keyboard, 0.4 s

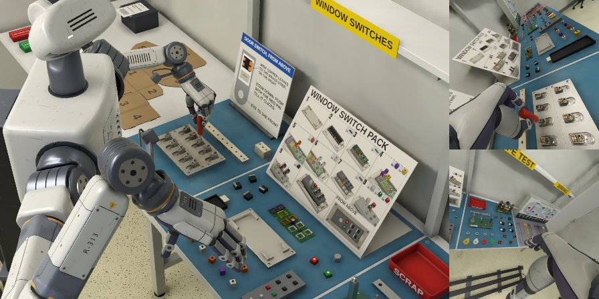R -36 847 783, 0 100 0, 100 0 -5, 96, tips 15 -12 123, 21 106 124, 4 106 125, -13 107 122, -28 104 102. L -74 1289 1736, 4 100 -4, -79 5 62, 5, tips 16 -32 124, 16 -59 125, 7 -45 63, -11 -43 56, -22 -42 51. Base. Camera 1392, 0 63 78, 100 0 0

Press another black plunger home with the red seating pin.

L> f7 x5
